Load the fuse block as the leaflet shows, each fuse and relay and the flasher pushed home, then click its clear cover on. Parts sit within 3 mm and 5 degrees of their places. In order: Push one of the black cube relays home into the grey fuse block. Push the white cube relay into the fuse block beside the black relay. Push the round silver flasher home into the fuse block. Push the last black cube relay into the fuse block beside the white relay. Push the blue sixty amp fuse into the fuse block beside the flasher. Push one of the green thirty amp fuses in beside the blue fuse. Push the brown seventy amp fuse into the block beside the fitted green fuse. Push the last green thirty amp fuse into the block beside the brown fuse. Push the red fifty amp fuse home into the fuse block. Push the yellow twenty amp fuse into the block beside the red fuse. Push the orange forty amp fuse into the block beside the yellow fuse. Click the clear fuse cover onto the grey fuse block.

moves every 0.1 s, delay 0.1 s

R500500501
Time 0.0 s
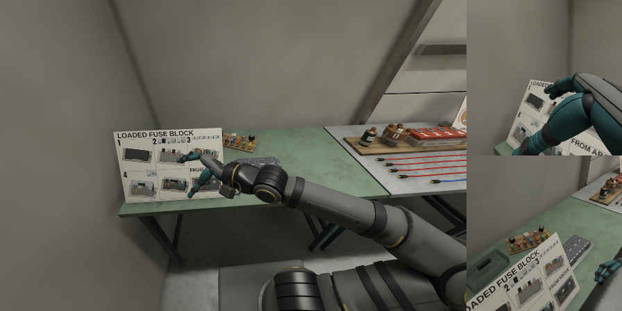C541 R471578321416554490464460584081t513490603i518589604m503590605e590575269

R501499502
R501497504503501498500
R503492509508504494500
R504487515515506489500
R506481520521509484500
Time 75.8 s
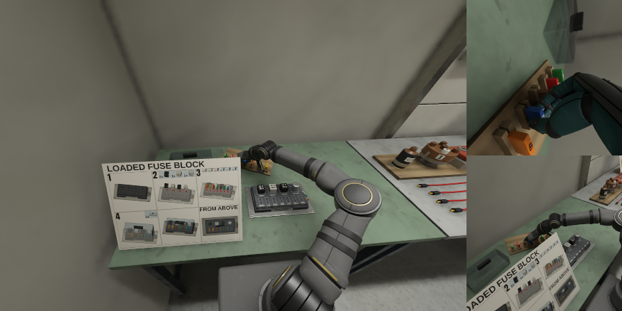C541 R517640403517585550405500531006t513529604i518547605m504548605e578587309

R501490499
R504480496e505498494
R514474486500497500500
R525472474500495501500
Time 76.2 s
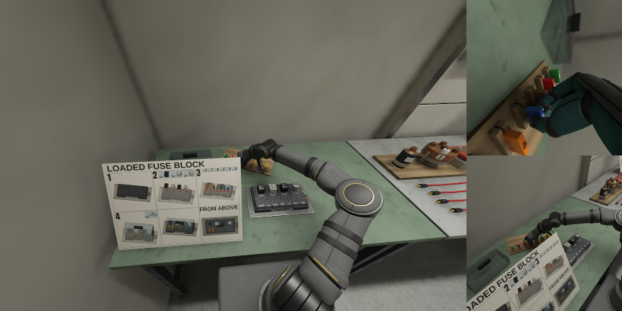C541 R518637402517585551405500531005t513530604i518547606m504548605e579586308

R535474464500492501500
R541476457500491501500
R544479454500490501500
R546482452500490501500
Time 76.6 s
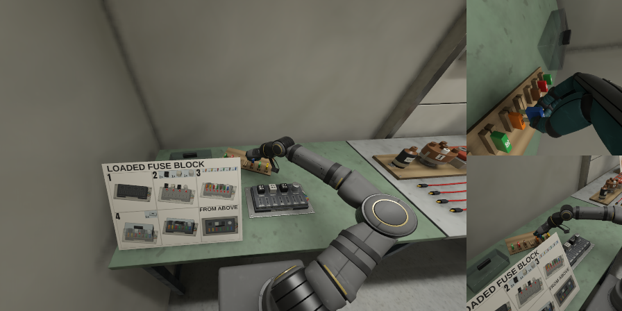C541 R528627391512585552403499523005t512530604i518547606m504548605e589587296

R547485452500490501500e528528451
R547487451499490501500
R547490451499489501500
R547493450499489501500
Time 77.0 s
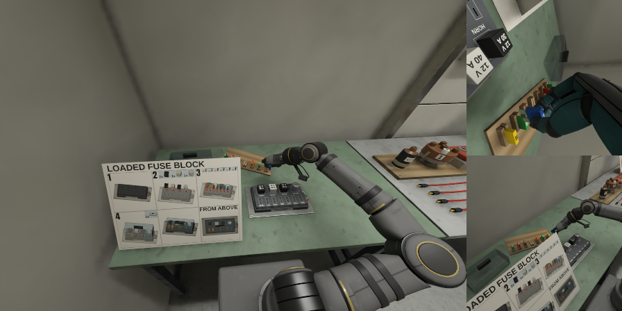C541 R544621374504584554401498511005t512530604i518547606m504548605e600596278

R547498451499489501500
R546503451499490501500
R542511456499490501500
R536518462499492501500
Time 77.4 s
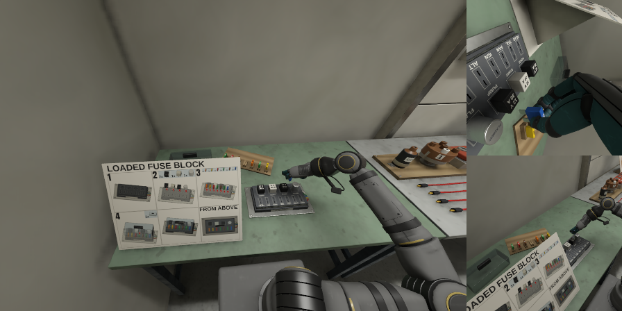C541 R561620356496584554400497498005t512530604i518547606m504548605e603606262

R524524475499494500500
R514526486
R506519494499498500500t502510497i499492496
hold
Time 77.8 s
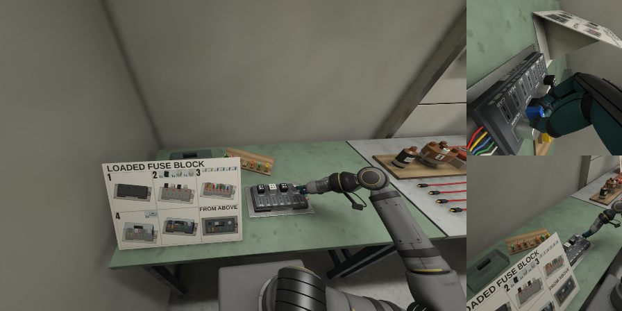C541 R571627345492584553401496491005t512530604i518547606m504548605e602614252

R500502500
hold
hold
R499503501501503501500e500505496
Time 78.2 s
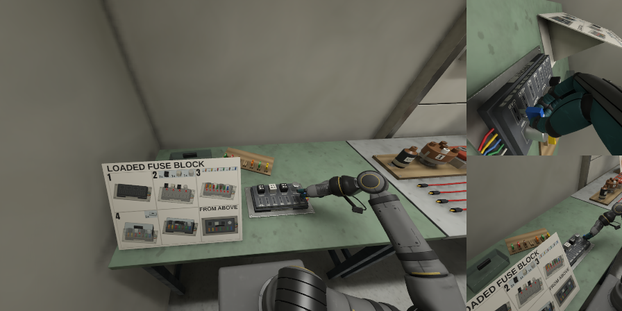C541 R571630345491585553401496490005t512530604i518546605m504548605e602615252

R499505501501506502500
R499506501501506502500
R499505501
R500505501
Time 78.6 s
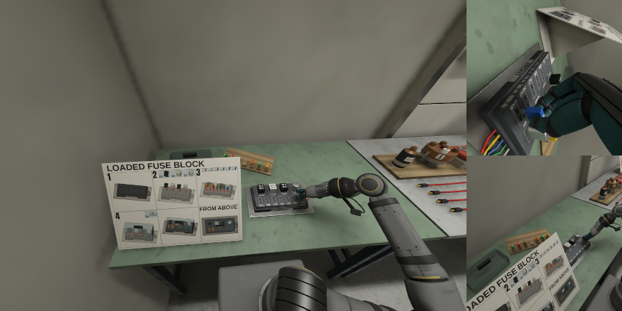C541 R571631345492584554400494495005t512530604i518546605m504548605e602616250

R500505501
hold
hold
hold
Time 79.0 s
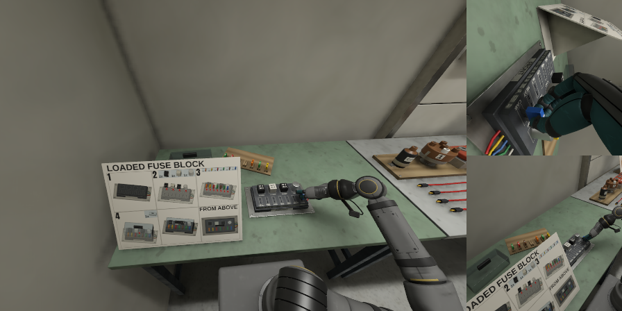C541 R571632345492584554400494496005t512530604i518546605m504548605e602617249

R499502501500500498500t503514495i498490496m500496497
R499504501500500497500t505525489i498483492m500492496
R499506501t506534481i498477488m500489494
R499507501
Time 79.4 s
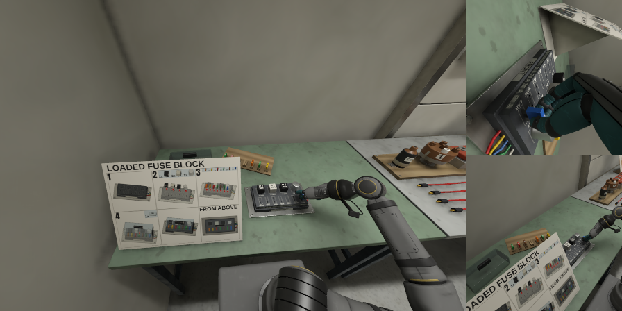C541 R571633345494584554400495496004t512530604i517546605m503547604e602617249

R500509502i499477487
R500509502t507533481m502489494
R500510502
R500511502
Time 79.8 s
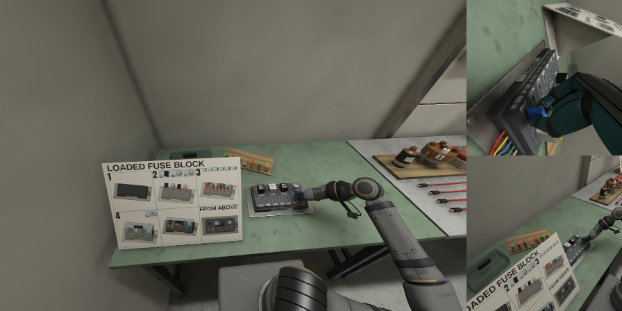C541 R571634345495584555400496496003t511531604i517546605m502547604e601617249

hold
hold
R500501502t507533481i499478488m500490495
R500497501
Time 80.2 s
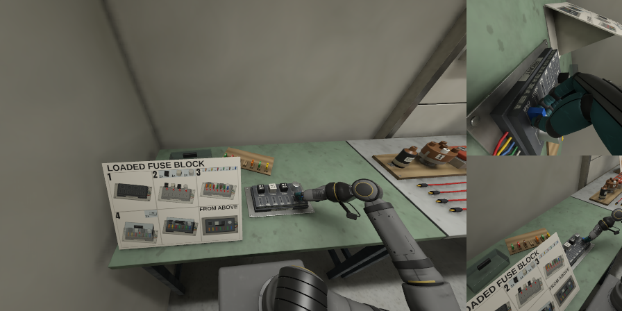C541 R571636345495583555400496496003t511531604i517546605m504547604e601618249

R500496501
hold
hold
hold
R499499501t502518493i499488495m501494498
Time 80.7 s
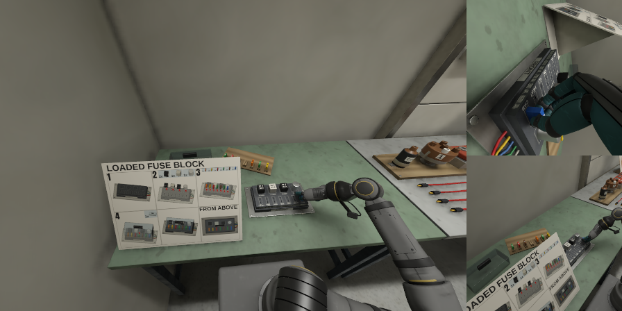C541 R571635345495584554400496496003t512531604i518546605m503548605e601617248

Rt499500500i500499500m500499500
Rt500499500i500501500m500501500
R499500501t500499500i500502500m500502500
Rt500499499i500502499m500503499
Rt500499499i500503499
Rt500497499i500505500m500504500
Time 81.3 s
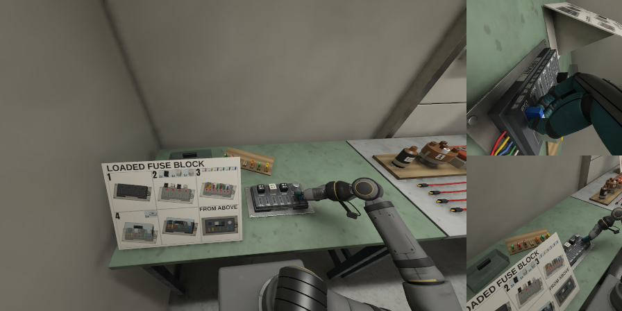C541 R571635345495584554400496496009t512528605i518548605m503549605e601617249

R499498500t500497500m500503501
R499489501
R497480504t500499501e502493508
R489476517500503500500i499501500
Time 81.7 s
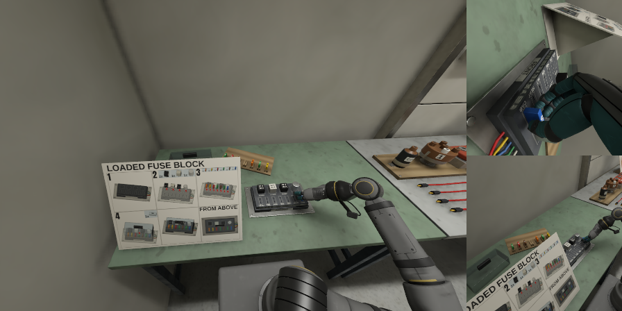C541 R570634345495584554400496496015t512525604i518552605m503553605e601617249

R479477530499506499500
R469483544499509499500
R464489551500510499500
R461495556500511499500
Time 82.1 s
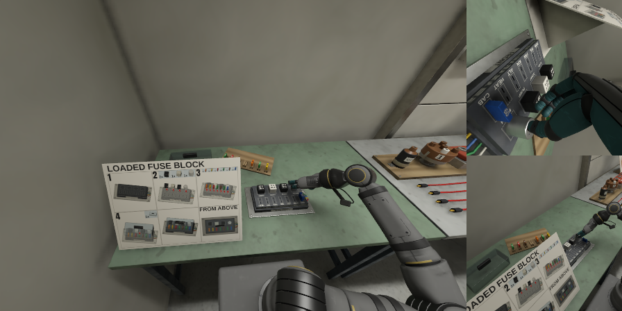C541 R564626354499584554400497502016t512524605i517553605m503553605e603610258

R460499557500512499500
R459503557500512499500e487472553
R459506556501512499500
R461508554501511499500
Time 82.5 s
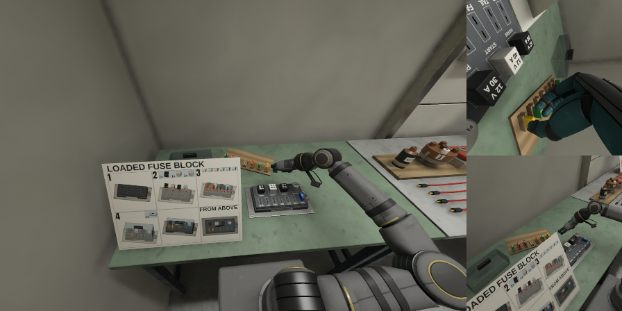C541 R551625374507585552401499516016t512524605i517553605m503553605e601598276

R464510550501510499500
R471512541501508499500
R478513531501506499500
R488509518501504500500
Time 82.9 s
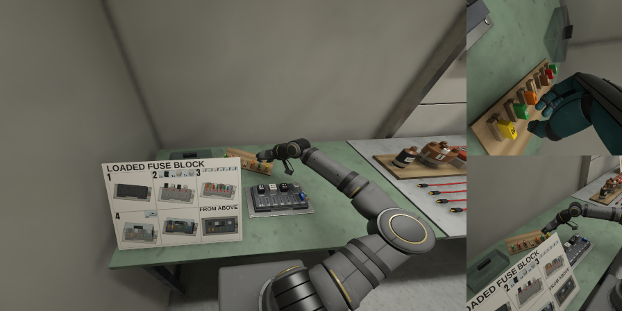C541 R538629391515585551404500528016t512524605i517553605m503553605e592590293

R495505509
hold
hold
hold
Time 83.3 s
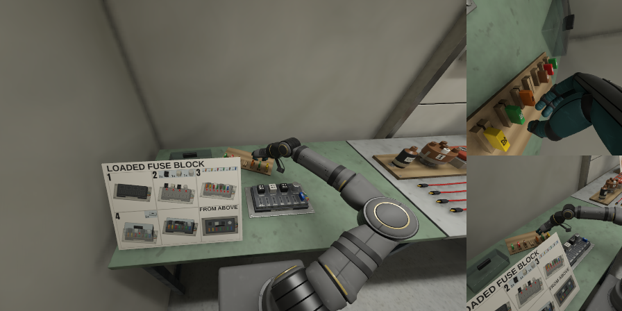C541 R535631396516585551405500531016t512524605i517553605m503553605e589589297

hold
hold
R502509499t500498500i500503500m500503500
R502517499
R502523500
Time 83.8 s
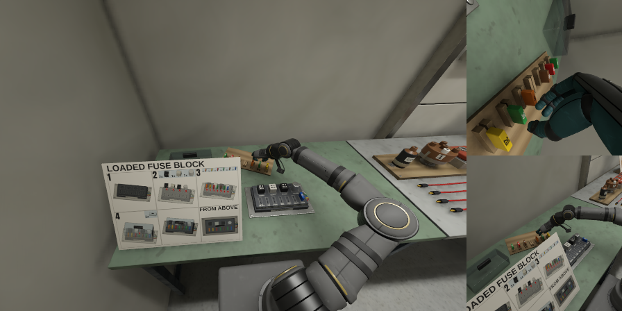C541 R535633396516585551405500531018t512524605i517555605m503555605e590589297

R501521500e503509503
R500515500
hold
hold
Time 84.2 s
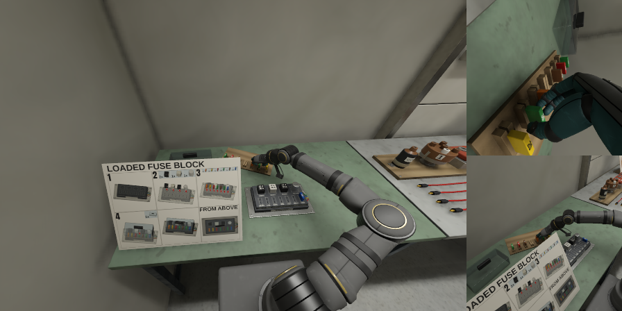C541 R536640396516585551405500531021t512523605i517556605m503556605e591592298

hold
Rt501500500
Rt501504500i500498500m500497500
Rt500506500i500496500m500495500
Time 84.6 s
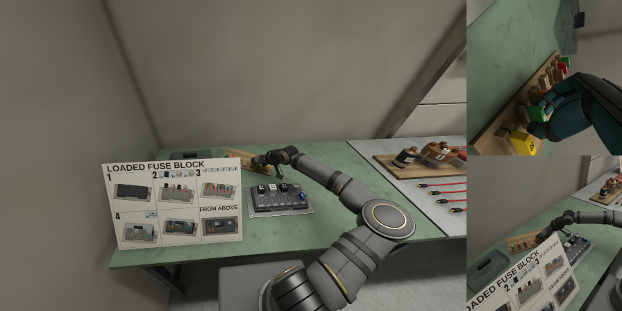C541 R536640396516585551405500531021t512523605i517556605m503556605e591592298

Rt500506500
Rt500505500i500496500m500495500
Rt500505500i500496500m500495500
Rt500505500i500496500m500495500
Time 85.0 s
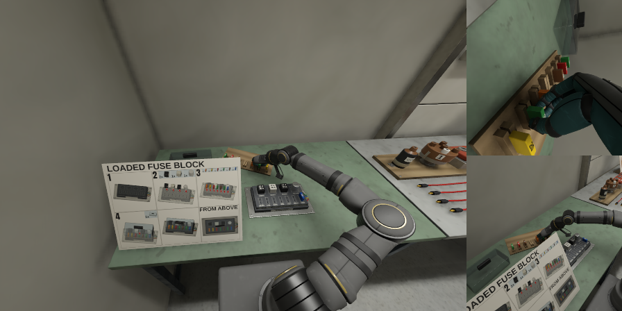C541 R536640396516585551405500531009t513529605i517552605m503550605e591592298

Rt500502500i500495500
Rt500500499i500495500m500500499
Rt500506498i500498499m501498499
Rt501511496i500497498m501497498
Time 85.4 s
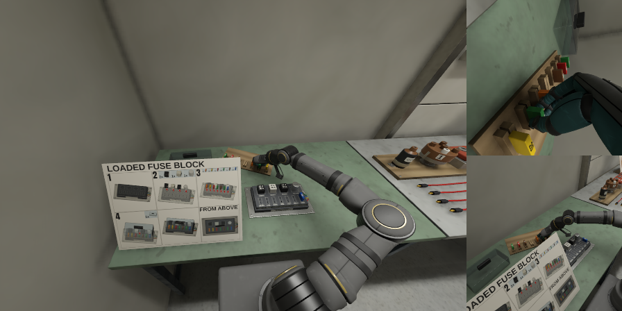C541 R536640396516585551405500531007t513529605i517548606m503548605e591592298

R501498500t502515495i500496497m500496498
R501491499t501513496i500494498m500495498
R502482496499499500500
R508476486500497500500
